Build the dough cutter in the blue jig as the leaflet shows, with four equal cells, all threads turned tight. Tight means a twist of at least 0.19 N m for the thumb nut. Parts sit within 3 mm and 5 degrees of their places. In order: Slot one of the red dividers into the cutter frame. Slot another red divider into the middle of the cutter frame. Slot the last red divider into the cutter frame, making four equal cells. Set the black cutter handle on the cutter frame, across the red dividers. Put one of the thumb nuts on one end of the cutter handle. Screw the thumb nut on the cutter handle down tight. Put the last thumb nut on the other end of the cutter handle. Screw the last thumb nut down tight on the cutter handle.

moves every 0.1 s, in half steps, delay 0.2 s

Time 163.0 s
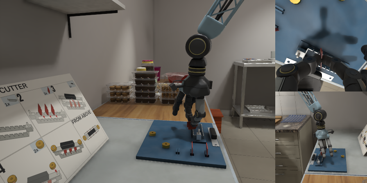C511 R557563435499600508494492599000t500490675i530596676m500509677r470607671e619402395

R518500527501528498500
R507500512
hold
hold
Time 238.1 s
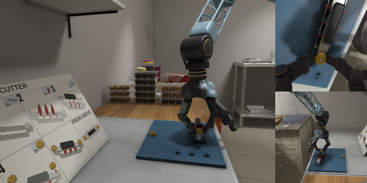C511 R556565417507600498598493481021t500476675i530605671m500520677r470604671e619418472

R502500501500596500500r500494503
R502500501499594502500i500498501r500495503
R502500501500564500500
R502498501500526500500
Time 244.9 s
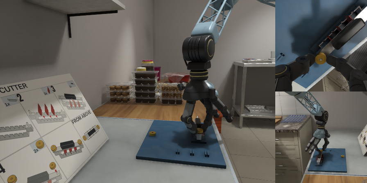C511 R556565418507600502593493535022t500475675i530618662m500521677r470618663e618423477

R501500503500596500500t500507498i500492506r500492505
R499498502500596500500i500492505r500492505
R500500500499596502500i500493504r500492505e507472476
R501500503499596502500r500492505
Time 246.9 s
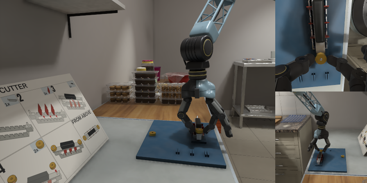C511 R556565418507600498597493475026t500474676i530596676m500523678r470595676e619418473

R500500500501404498500t500501500e496528524
R500500500501416498500t500501500i500513494m500502500r500513494
R501500498500452500500i500514492r500515492
R501498498t500499500i500516490r500515491
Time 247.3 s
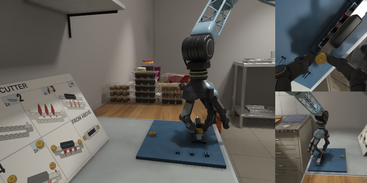C511 R556565418507600504586492550027t500473676i530598675m500524678r470598675e618425479

Rt500499500i500514490r500512492
Ri500512491r500513490
Rt500502500i500512491m500498500r500512490
Rt500500501m500500501
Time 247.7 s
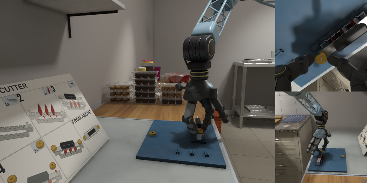C511 R556564418506600504583493556029t500473676i530615664m500525678r470615665e618425479

R500500500500502500500t500503499i500502499m500495499r500503498
R500500500500506500500t500501500i500500499m500499500r500502498
R500500500500508500500m500499500r500501499
R500500500500514500500t500503500i500499501m500495499r500499501
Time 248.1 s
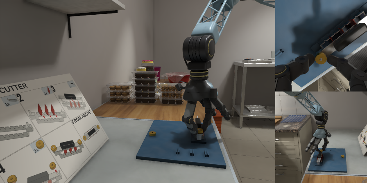C511 R556564418506600504584493554025t500474675i530623658m500523678r470624658e618425479

R500500500500528500500t500506498i500495504m500491497r500493506
R500500500500558500500t500508498i500493506m500489496
R500500500500584500500i500492506r500492506e503482485
R498498499500596500500i500492506m500490497r500492506
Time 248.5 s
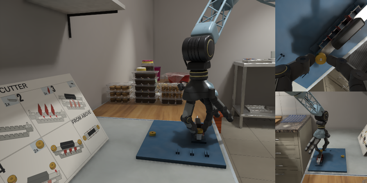C511 R557565418507600502594493532022t500476675i530619661m500521677r470619662e618423477

R499498502499596502500i500492506r500492506
R500498500499596502500i500492505r500492505
R500500500500596500500i500492505r500492505e504472476
R499500502500596500500i500492505r500492505
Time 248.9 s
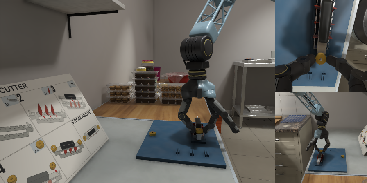C511 R556565417506600497592493462021t500476675i530610668m500521677r470610668e619418472

R502500501500596500500i500492505r500492505
R502498501500578500500i500492504r500493504
R500498500500540500500
Ri500495502
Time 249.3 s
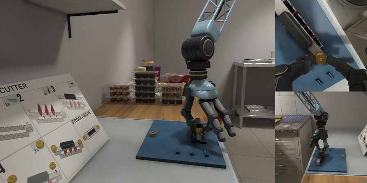C511 R556565418504600494553493416021t500476676i530602673m500521677r470601674e620413467

R500500500500500500500
hold
R500500500500494500500t500504499m500495499
R500500500500482500500t500501500i500501500m500499500
R500500500500460500500t500499500m500501500
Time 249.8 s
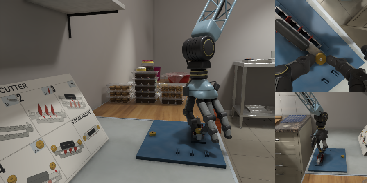C511 R556565418503600494545493411021t500476676i530596676m500521677r470598675e620411465

R500500500500432500500
R500500500500412500500t500499500m500501500
R501500498501404498500t500499500e495538540
R501500498501402498500t500498499m500501499
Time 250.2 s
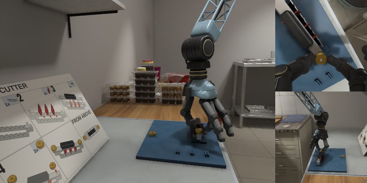C511 R556565418504600495569493428025t500475676i530597675m500523678r470598675e620414468

R500500500500404500500t500498500
R501500498500404500500m500501500
R501500498500404500500i500506496r500506497
R500500500501404498500i500516491m500501501r500515491e497526522
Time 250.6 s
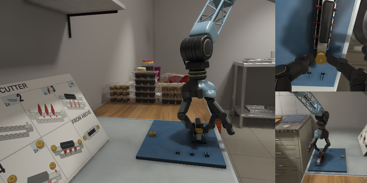C511 R556564418507600500600493500027t500473676i530597675m500524677r470598675e619422477

R502500501501430498500i500516490r500516490
R501500498500468500500i500516489m500501500r500514491
R501500498i500513490r500512491
Rr500509493
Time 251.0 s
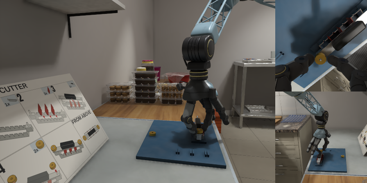C511 R556564418506600504584493553029t500472676i530610668m500525678r470611668e618426480

Ri500507495r500506494
Rt500504500m500496500
R500500500500502500500t500502499i500501500m500497499r500501499
R500500500500504500500t500505499i500495504m500492498r500496504
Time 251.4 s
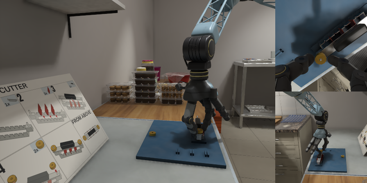C511 R556564418506600504583493556029t500472676i530624657m500525678r470623658e618426480

R500500500500506500500t500500501i500499500m500498500r500501500
R500500500500510500500t500502500m500499500r500501500
R500500500500516500500t500504499i500503497m500495499r500499501
R500500500500540500500t500508497i500499501m500490496r500494505
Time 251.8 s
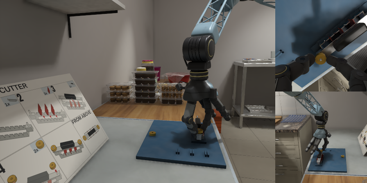C511 R556564418506600504584493553024t500474676i530619662m500522678r470623658e618426479

R500500500500572500500i500495504m500490497r500493506
R500498500500590500500t500508498i500494504m500490497r500492506e504478483
R500498500499596502500i500494504r500492506
R499500502499596502500i500494504r500492506
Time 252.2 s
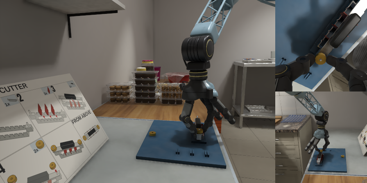C511 R556565418507600501598493517021t500476675i530615665m500521677r470618663e619422476

R499498502500596500500i500492505r500492505
R500500500500596500500e504472472
R500498500500596500500
R502498501500594500500t500506498i500496502m500491497r500495503
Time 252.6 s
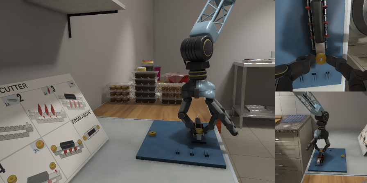C511 R556565418506600496585493448021t500476676i530606671m500521677r470607670e620416471

R502500501500564500500r500493504
R500498500500526500500i500496502r500494503
Ri500496502
Rm500492497r500497501
